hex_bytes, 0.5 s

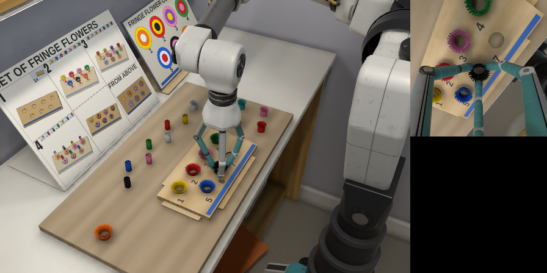R 37 710 701, 0 100 0, 88 0 -47, 21, tips 0 -16 199, 15 9 200, -15 9 200. Base. Camera 756, 0 66 75, 100 0 0

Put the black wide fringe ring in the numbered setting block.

7FF7FC80A800800800E0E8007D780685982581A79781E81A800800800
